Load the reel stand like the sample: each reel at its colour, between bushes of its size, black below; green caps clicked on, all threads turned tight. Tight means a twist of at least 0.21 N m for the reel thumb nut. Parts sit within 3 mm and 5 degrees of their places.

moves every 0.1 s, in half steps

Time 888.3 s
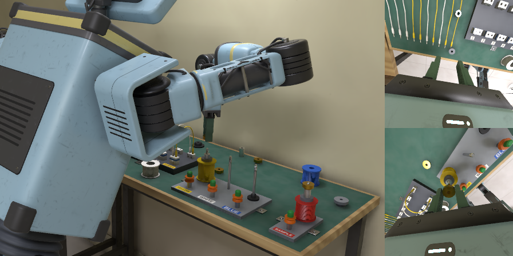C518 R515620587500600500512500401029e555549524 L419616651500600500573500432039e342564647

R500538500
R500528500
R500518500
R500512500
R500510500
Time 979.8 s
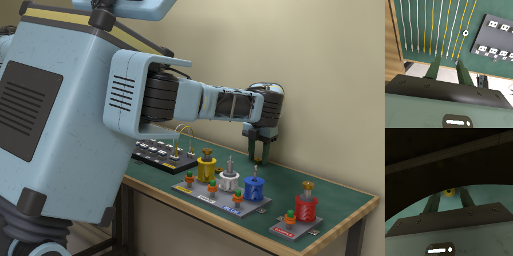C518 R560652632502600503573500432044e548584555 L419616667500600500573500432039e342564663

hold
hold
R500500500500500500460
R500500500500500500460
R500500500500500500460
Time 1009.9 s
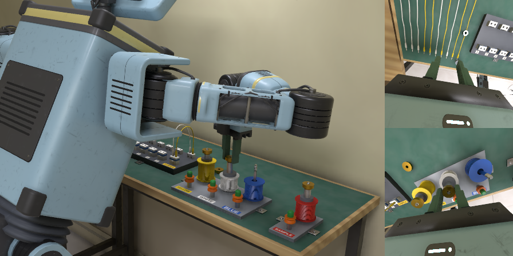C518 R531629572500600500552500415029e564573503 L419616667500600500573500432039e342564663

R500500500500606500500e500500500
R500500500500606500500
R500500500500606500500
R500500500500606502500
R500500500500606502500e500500500
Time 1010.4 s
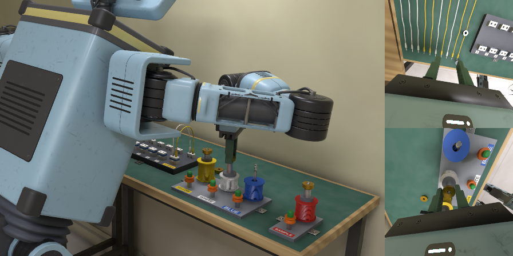C518 R531629572500600500458500409029e564574503 L419616667500600500573500432039e342563663

R500500502500606500500
R500500502500606500500
R500500502500606500500
R500500502500606500500e502500498
R500500502500606500500
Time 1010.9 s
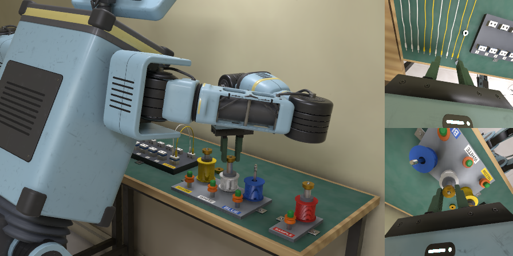C518 R531629572501600500401500484029e564575503 L419616667500600500573500432039e342564663

R500500502500606502500
R502500502502608502500
R502500502502608500500e498502500
R502500502500606500500
R502500502500606500500
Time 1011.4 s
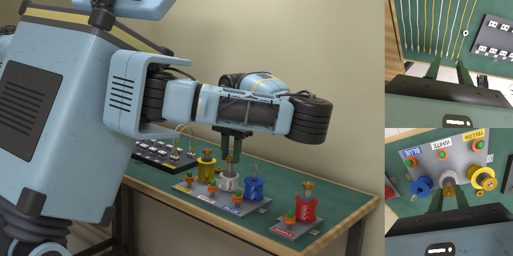C518 R531629572500600499432500574029e564576503 L419616667500600500573500432039e342564663

R502500502500606500500e500504500
R502500500500606500500
R502500500500606500500
R502500500500606500500e500500498
R502500500500606500500
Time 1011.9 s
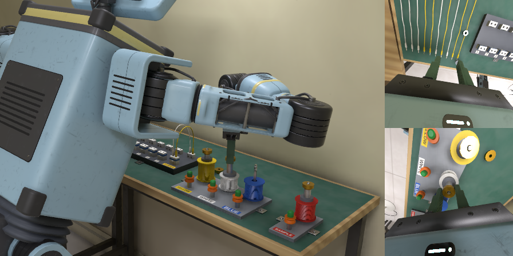C518 R531630572500600500523500597029e564577503 L419616667500600500573500432039e342564663

R502500500500600500500
R502500500500564500500
hold
R502500500500504500500
hold
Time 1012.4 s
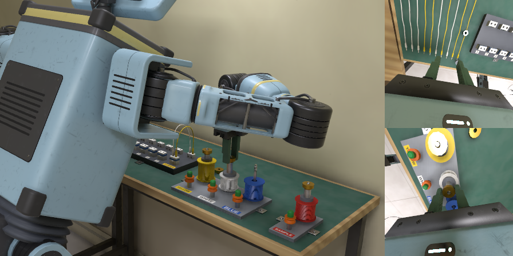C518 R531630572500600500565500576029e564578503 L419616667500600500573500432039e342564663

hold
R502500500500498500510
R502500500500498500508
hold
hold
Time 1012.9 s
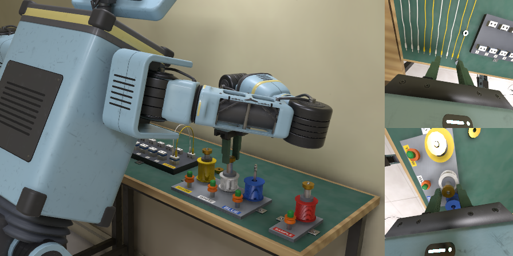C518 R531630572500600500565500576037e564578503 L419616667500600500573500432039e342564663

R498500500500492500500
R498500500500456500500
R500500500500418500500e503492496
R500500500500398500500
R500500500500394500500
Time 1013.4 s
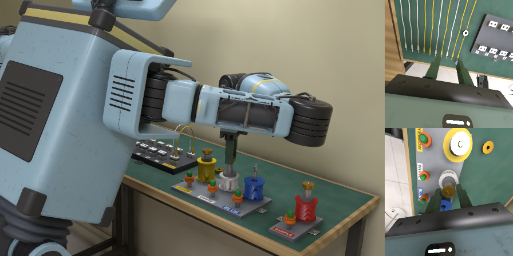C518 R531630572500600500520500598037e564577503 L419616667500600500573500432039e342564663

R500500500500394500500
R500500500500394500500e500494502
R500500500500394500500
R500500500502394500500
R500502500500394500500e502492498
